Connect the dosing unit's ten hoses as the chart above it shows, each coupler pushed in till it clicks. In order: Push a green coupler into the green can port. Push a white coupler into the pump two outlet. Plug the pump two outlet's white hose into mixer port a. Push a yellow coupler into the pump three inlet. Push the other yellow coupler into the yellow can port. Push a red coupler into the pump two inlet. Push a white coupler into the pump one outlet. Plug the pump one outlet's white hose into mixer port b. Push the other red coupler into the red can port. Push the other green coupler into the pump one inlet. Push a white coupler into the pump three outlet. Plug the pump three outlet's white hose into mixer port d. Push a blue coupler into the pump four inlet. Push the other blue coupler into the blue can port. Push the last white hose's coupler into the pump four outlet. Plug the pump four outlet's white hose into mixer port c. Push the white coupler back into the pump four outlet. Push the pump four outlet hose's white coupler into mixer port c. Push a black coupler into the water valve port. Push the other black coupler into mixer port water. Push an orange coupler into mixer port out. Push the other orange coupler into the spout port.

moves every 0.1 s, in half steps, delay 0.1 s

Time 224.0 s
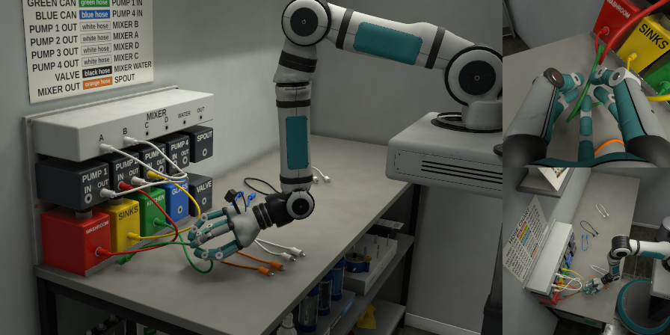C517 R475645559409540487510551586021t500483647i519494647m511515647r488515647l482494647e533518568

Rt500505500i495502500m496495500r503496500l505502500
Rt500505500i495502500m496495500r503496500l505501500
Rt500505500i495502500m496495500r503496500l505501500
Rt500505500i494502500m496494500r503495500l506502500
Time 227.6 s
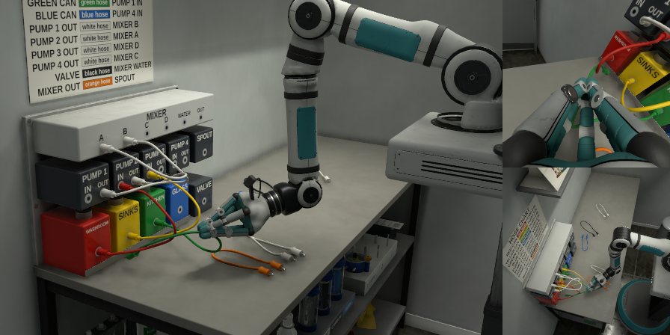C517 R480634558410528466484551584003t500493650i508498651m504508651r494510652l490495652e538515579

R509496505498492499500
R516492510496484499500
R520488514494478498500
R520488514497474497500
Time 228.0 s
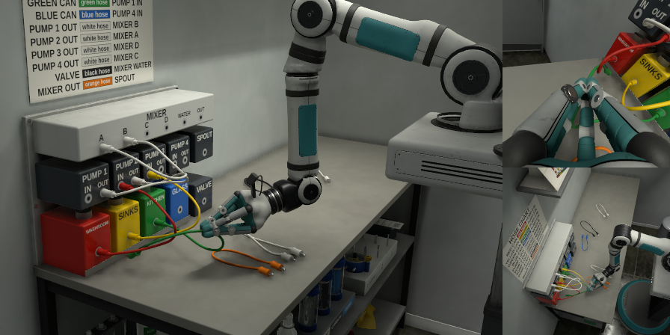C517 R482633559413528459478553582003t500493650i508498651m504508651r494510652l490495652e540514582

R521488518499472497500
R520488520501470498500
R522490527503470499500
R523492532503472499500
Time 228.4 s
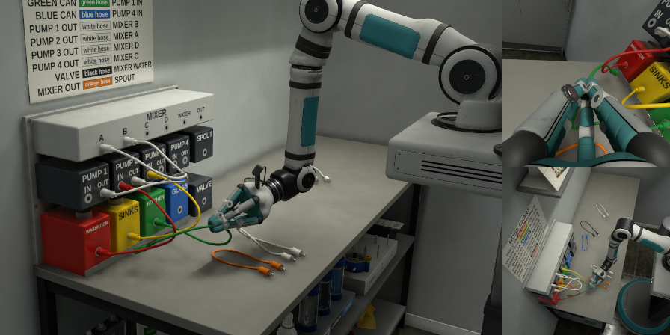C517 R487631562425529441462554575003t500493650i508498651m504508651r494510652l490495652e545512591

R524494539503472499500
R524494545502472501500
R523496553503474499500
R525496560503476497500
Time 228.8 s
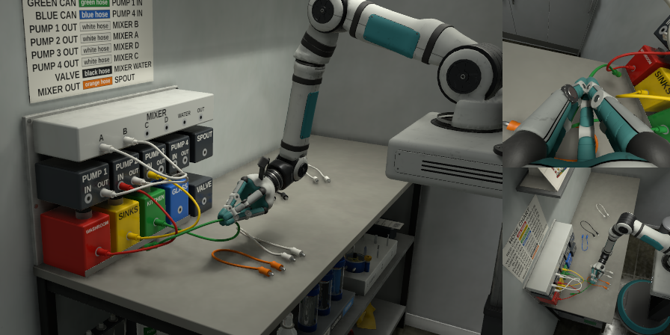C517 R492631571438531427447552567003t500493650i508498651m504508651r494510652l490495652e551513598

R524492562503480497500m486478486
R522486561503486497500
R520482561503494497500
R518480562503502499500
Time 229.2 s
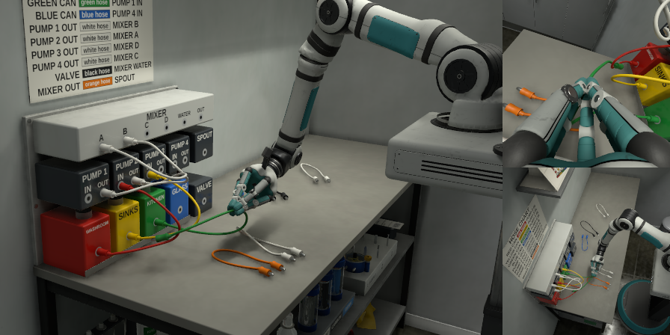C517 R497629584449534421441552561003t500493650i508498651m504508651r494510652l490495652e556514605

R516478561502508501500
R517478559500510500500
R515476559500510500500
R515476559500510500500
